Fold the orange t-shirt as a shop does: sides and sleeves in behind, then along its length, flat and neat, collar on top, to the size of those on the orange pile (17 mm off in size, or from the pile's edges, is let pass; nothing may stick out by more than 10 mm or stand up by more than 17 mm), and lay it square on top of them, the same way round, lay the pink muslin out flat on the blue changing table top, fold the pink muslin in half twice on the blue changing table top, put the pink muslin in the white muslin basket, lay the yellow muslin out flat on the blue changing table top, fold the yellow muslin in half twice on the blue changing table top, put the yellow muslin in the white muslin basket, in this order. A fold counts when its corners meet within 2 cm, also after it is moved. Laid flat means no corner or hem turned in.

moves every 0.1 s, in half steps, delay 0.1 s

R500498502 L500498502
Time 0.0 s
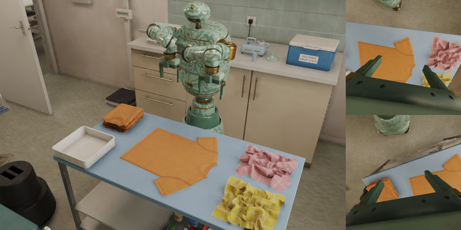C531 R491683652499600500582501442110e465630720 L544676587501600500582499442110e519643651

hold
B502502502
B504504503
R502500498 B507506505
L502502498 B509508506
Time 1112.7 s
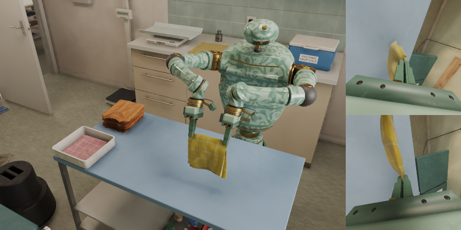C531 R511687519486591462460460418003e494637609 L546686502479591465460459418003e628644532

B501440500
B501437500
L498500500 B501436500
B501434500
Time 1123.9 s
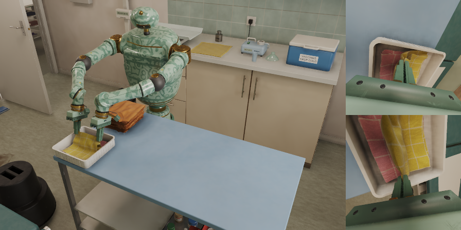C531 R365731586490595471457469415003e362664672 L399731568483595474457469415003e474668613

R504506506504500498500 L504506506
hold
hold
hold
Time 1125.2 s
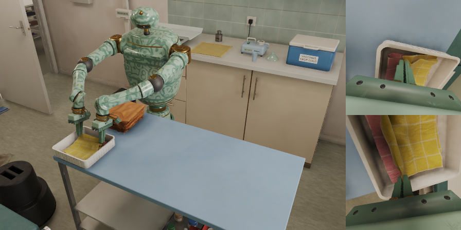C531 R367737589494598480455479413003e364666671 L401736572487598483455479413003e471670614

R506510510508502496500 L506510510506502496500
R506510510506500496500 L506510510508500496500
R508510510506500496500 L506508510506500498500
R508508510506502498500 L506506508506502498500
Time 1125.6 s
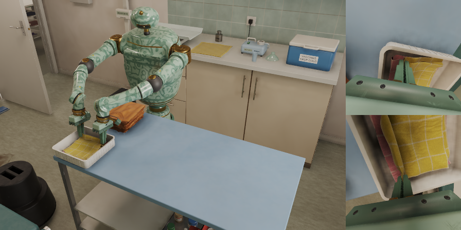C531 R368739591497599484454485413003e366668671 L402738574490599489454485412003e470671615

R506506510506502498500 L508506506
R504504510 L506506508504500498500
R504504508 L506504506502502498500
R504502506502500500500 L502500504502502498500
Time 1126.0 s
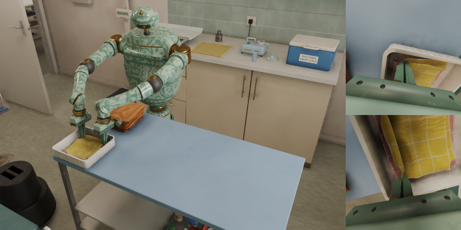C531 R370741593498599488453489412003e367668670 L404740575491599492453489412003e470672615

hold
hold
hold
R500500500500500500510 L502500502500500500510
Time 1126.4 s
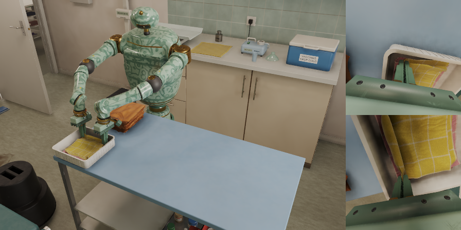C531 R370741594498599489453489412003e367668670 L404740575492599493453490413003e469672616

R500500500500500500517 L502500500500500500518
R498498498 L500500500
R498498498500500500510 L498498500500500500510
hold
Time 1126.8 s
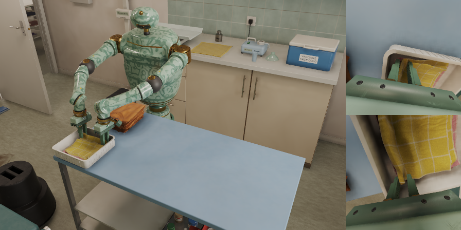C531 R370741593498599489453489412020e367669670 L404740575492599493453490413021e469672616

R500498500 L500498500
hold
L500500500
hold
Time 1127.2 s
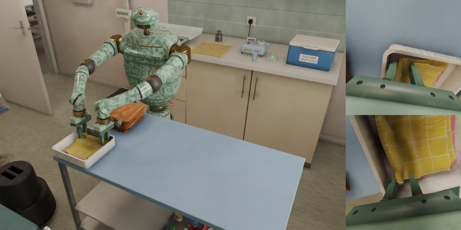C531 R370741593498599489453489412030e368669670 L404740575492599493453490413031e469672616

R502498500 L500498500
R502492500 L500492500
R500484500 L500484500
R498474500 L500474498
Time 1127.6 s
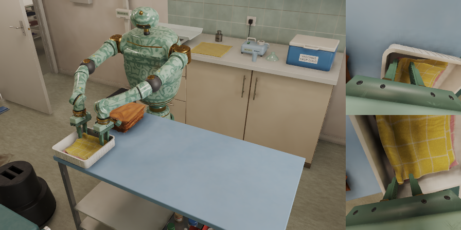C531 R370740593498599489453489412030e368668670 L404740575492599493452490413031e469672616

R498466498 L500466498
R498458496 L500456496
R498452494 L500452494
R496448494 L500450492
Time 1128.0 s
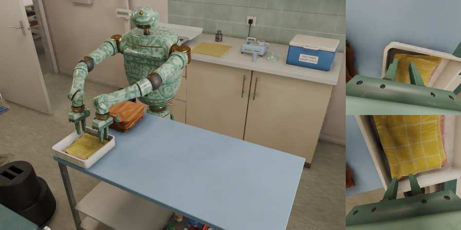C531 R369732592498599489453489412030e367665670 L403732574492599493453490413031e469668615

R496452492 L498452490
R496462492 L498462492
R498474494 L498474496
L498486498
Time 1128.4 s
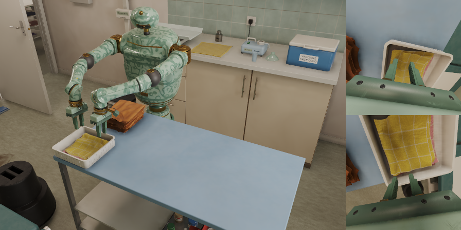C531 R368724590498599489453489412030e368659669 L403723572492599493453490413031e468662615

R500496500
hold
R500498502
hold
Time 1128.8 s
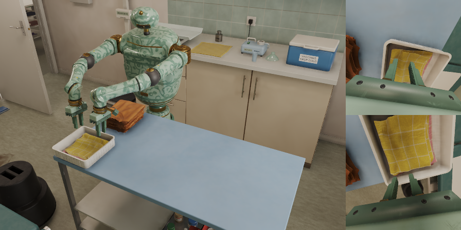C531 R368723590498599489453489412030e369659668 L403722572492599493453490413031e467662615

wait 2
R500498500 L502498500
Re492504500 Le506502492
R502496502e484506502 L500496500e510506486
Re480508502 Le510508484
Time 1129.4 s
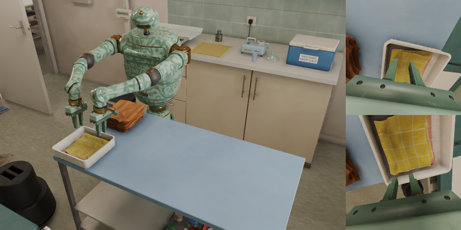C531 R368723590498599489453489412030e368659668 L403722572492599493453490413031e468662615

Re480506500 Le512510482
Re480508500 L502496502e514512480
Re478512500 Le514514478
Re476512500 Le512514478
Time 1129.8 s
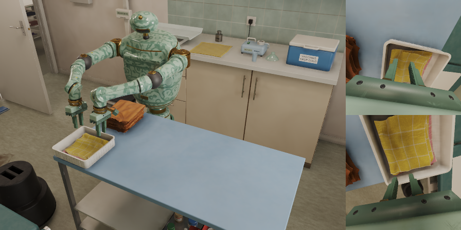C531 R368723590498599489453489412030e364661668 L403722572492599493453490413031e470664611

Re476516498 Le512518478
Re478516498 Le512518478
Re478516498 Le510520478
Re480516498 Le508520480
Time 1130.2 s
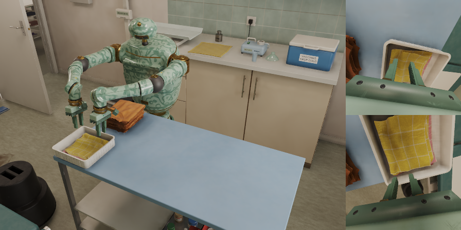C531 R368722590498599489453489412030e359664668 L403722572492599493453490412031e473668606

Re482516498 Le506518482
Re484516496 Le506516482
Re484516496 Le506516482
Re486516496 L502500502e504516484
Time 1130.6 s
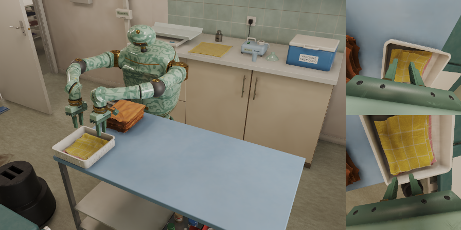C531 R368722590498599488453489413030e354667668 L403722572492599493453490412031e475672602

Re490514496 Le502514488
R502500502e492510496 Le500512490
Re494510496 L500500502
hold
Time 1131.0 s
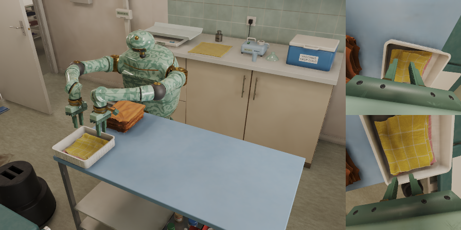C531 R368722590498599488453489412030e352670667 L403722572492599493453490412031e475675599

Re498504498 L500500500e500504498
hold
hold
hold
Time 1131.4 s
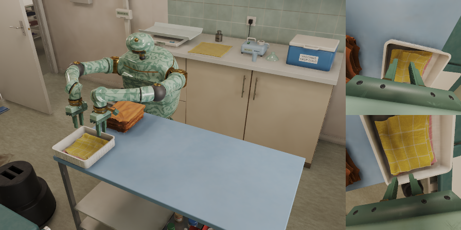C531 R368723590498599489453489412030e351671667 L403722572492599493453490412031e475676598

hold
R496500490496502504496 L502500496496502500497
R492502476492506506490 L504500488494502502500
R490504466488508510500 L504498482492502502500
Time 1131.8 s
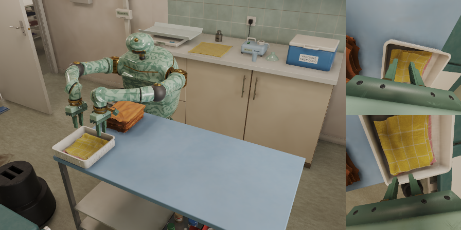C531 R368723589497599488452488413026e352671666 L403722571492599492452489413031e476676598

R488504462486508512493 L504498480490502502489
R484506458482508514500 L504498476488502502500
R482510452482510516496 L504498474488504504494
R482512450482510514500 L504498470488504504500
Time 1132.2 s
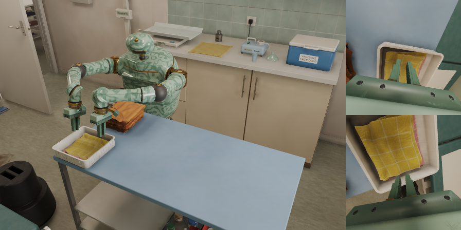C531 R365724581488597478449475418013e355673664 L404722567490598485451482415017e477676598

R482514450482510514500 L504498470488504504497
R480520450484512512500 L502498470488506506500
R480524450486512512492 L500498470488508508495
R482530454486510510500 L502500470488506508500
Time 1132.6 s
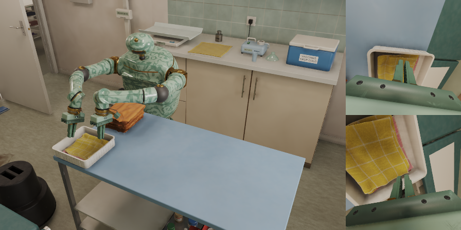C531 R361727570477592468446461426008e361677659 L404722560486596477449473418005e480677597

R482530460486508510500 L500500472490506506500
R484530468488506508500 L498500476490506506500
R488532476492506508500 L498500478490504506500
R492530482494504506500 L500502482492504506500
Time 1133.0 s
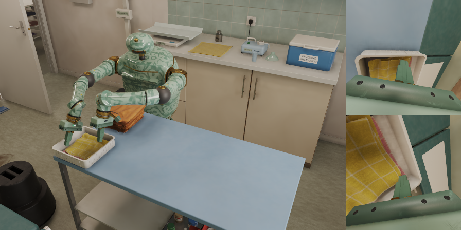C531 R357735561468587462444450434000e371685654 L404722553479593470446464424000e483679596

R494526486 L498502486494502506500
R496514494496500502500 L498500492
R500504498
hold
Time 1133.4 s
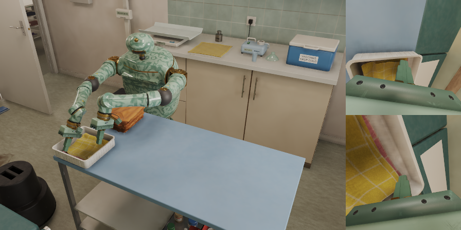C531 R356739558466585460444447436000e374688653 L403723551476591467447459426000e483680595

hold
hold
hold
R500506502500502500500
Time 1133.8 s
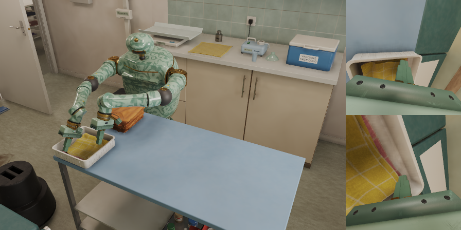C531 R356739558465585460445447436000e374688653 L403723551476591467447459426000e483680595

R502512504
R502514502
R500510502
hold
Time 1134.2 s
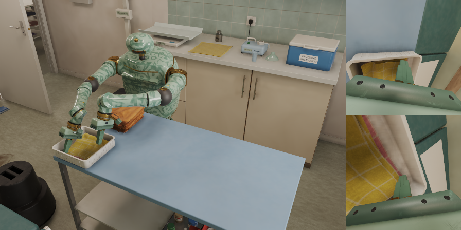C531 R356742558465585460444447436000e374690653 L403723551476591467447459426000e483680595

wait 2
R500500502
hold
R502502502
hold
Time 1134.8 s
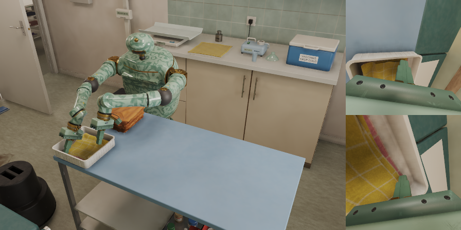C531 R356742558465585460444447436000e373690653 L403723551476591467447459426000e483680595

R500502502
hold
hold
R502500500
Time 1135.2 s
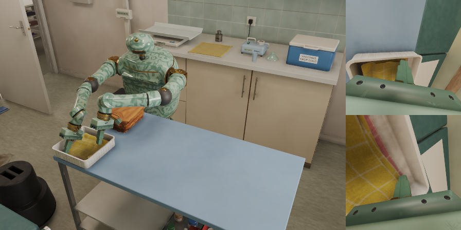C531 R356743559465585460444447436000e373690653 L403723551476591467447459426000e483680595

hold
hold
R500500502
hold
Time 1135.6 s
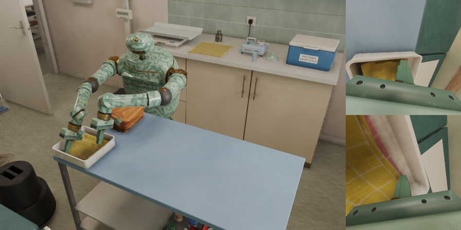C531 R356743558465585460444447436000e374690653 L403723551476591467447459426000e483680595

R500500500
hold
hold
hold
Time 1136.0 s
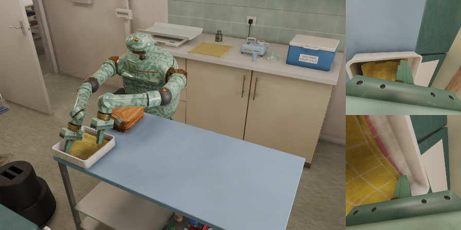C531 R356743558465585460444447436000e374691653 L403723551476591467447459426000e483680595

hold
R500502502
R500502504
R500500506
R500500508
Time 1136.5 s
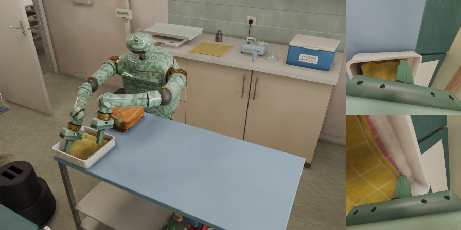C531 R356743559465585460444447436000e373690653 L404722551476591467447459426000e483680595

R500500510
R500502510502500500500
R500502508
R498500506
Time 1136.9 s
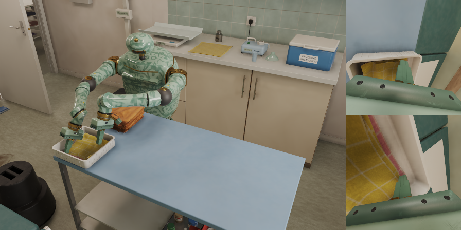C531 R356743560465585460444447436000e370689654 L403723551476591467447459426000e483680595

hold
hold
hold
R500484500
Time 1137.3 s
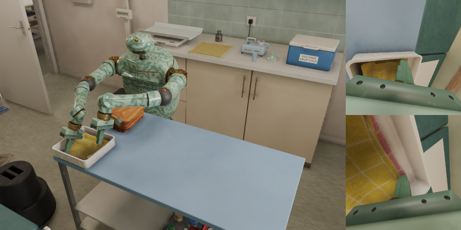C531 R356743561465585460444447436000e369689655 L404723551476591467447459426000e483680595

R502470502
R506464506500500498500
R510466512502498498500
R516472518504496496500
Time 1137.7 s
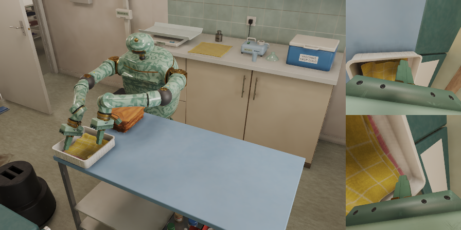C531 R356738561466585461444448436000e368686655 L403722551476591467447459426000e483680595

R518474522506494494500
R520480528508494494500
R518482530508494494500
R514490520
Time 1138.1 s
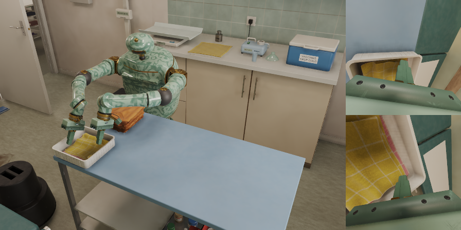C531 R360733566470588463445453431000e363681657 L403723551476591467447459426000e483680595

R506494508502498498500
R502500502
hold
hold
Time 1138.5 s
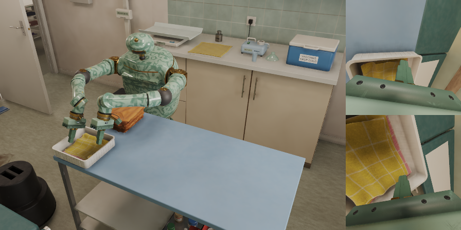C531 R361732568472589464445455430000e361680659 L403723550476591467447459426000e483680595

hold
R500494506500498500500 L490500504498498500500
R498488510502496498500 L480502506498496500500
R494482514502496498500 L472504508498494502500
R494480514504494498500 L470508506496492502500
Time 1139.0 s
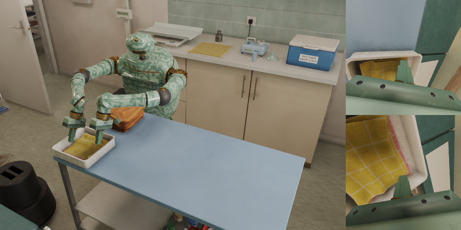C531 R361731569473590465446456428000e359678660 L401723551477591466448459425000e480680596

R494478516504494496500 L470510504496492502500
R492478520504494496500 L468514504496492502500
R492482522504492496500 L466518502496492502500
R490482522506492496500 L466522500496494502500
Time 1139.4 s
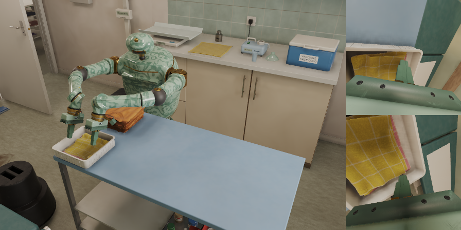C531 R359727572477591466448459425000e356676662 L395725552478590463453457423000e475682598

R488482524506492498500 L470528498496494502500
R488484526504492498500 L474532496496494502500
R488486526504492498500 L478532496498496502500
R486486524504492498500 L484534496498498502500
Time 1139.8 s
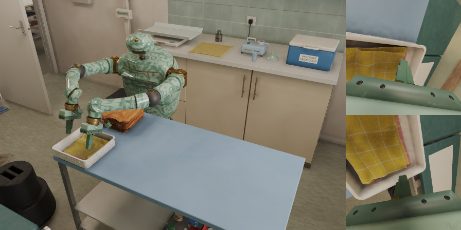C531 R357724577480593468452462421000e352673666 L388731551478589460457454422000e467685601

R488488522504492498500 L490532496498498502500
R492490520504494496500 L494530496
R494490518504498498500 L496524500
R494490514504500498500 L500520502
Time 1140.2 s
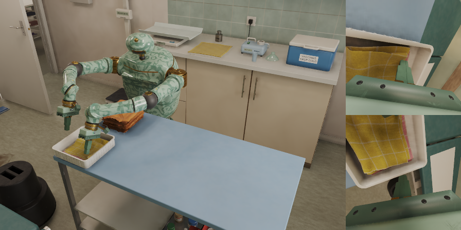C531 R354722581484594469456465417000e348672669 L385739550478588459458453422000e463690603

L502512502
R500496504
hold
hold
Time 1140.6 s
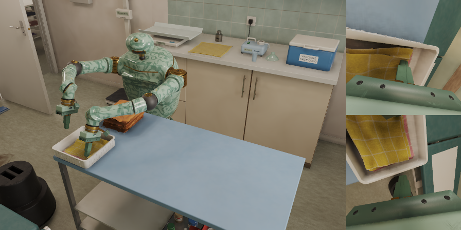C531 R353721583485595471455467417000e347671670 L385742550478588458458453422000e463691603

hold
L500500500
hold
L500502502
L502502502
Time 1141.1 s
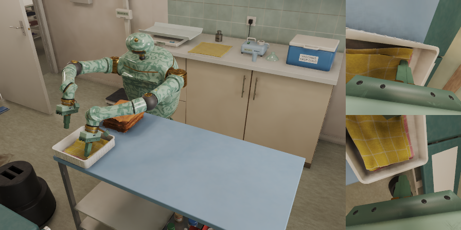C531 R353721583485595471455467417000e347671670 L385742550478588458458453422000e463692603

hold
L502502500
hold
L500502502
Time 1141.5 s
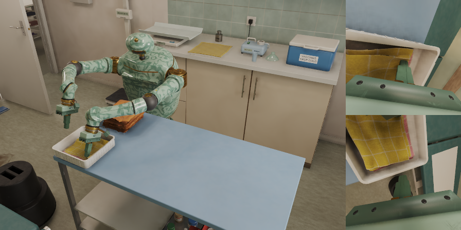C531 R353721583485595471455467417000e347671670 L385743550478588458458453422000e463692603

hold
L500502502
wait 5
L502500500
L502500498
L502500498
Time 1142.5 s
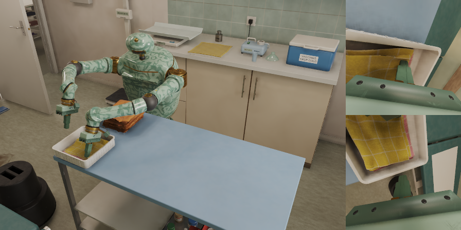C531 R353721583485595471455467417000e347671670 L385743550478588458458453422000e463692603

L504500496
L506500494
L506502494
L506500494
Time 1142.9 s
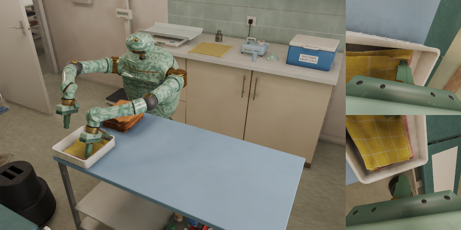C531 R353721583485595471455467417000e347671670 L386743549478588458458453422000e464692603

L504500494
L504502496
L502500498
hold
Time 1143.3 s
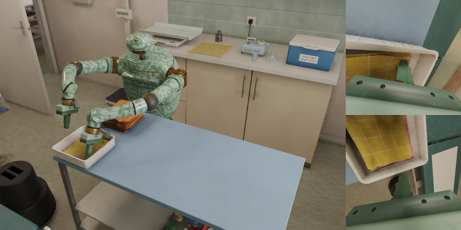C531 R353721583485595471455467417000e347671670 L387743548478588458458453422000e464692603

hold
hold
hold
L502482500
R500500500 L504464502
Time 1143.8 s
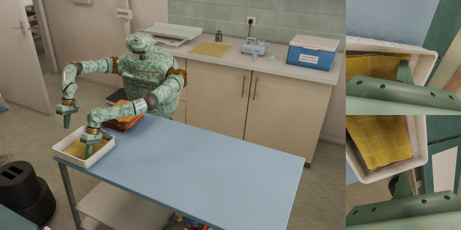C531 R353721583485595471455467417000e347671670 L387743548478588459458453422000e464692603

R500500494498500502500 L508454506
R500502486496500504500 L512454510
R502504478494502504500 L516460508502502498500
R506504472494504504500 L520462506504504498500
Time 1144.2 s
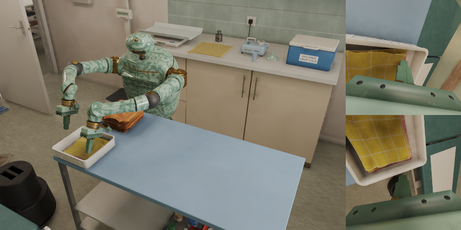C531 R353721581483594469456465417000e348671669 L389734549478588458458453422000e467688601

R508504470492506504500 L528464504504506498500
R510506468492508504500 L534464502504508498500
R510510466492508504500 L536470502504508498500
R510512464492506506500 L536474502506506498500
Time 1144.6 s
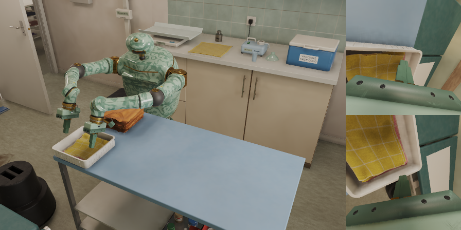C531 R355723574479592466453460421000e352673665 L395727549478590462454456423000e473683598

R508516462492506506500 L538478506506506496500
R508520462492508506500 L540478508506508496500
R506524464492508506500 L542482512506510496500
R504528466492508506500 L540486512506508496500
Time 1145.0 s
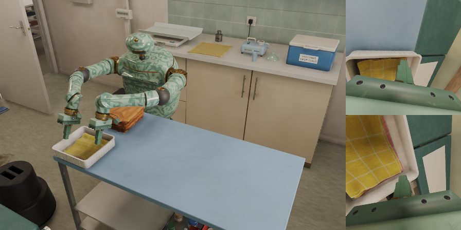C531 R357727566474589462451454426000e360677660 L403722551478592467449460424000e481680596

R500528470492506506500 L526492508
R498528476492506504500 L508496504500502498500
R494530482492504504500
R494530486494502504500
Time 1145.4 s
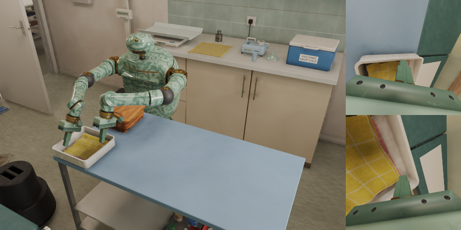C531 R356733560469586459448449431000e368683655 L407721552478593469446462425000e486678595

R496528488496502504500
R498526492
R498524498
R498520500498500500500
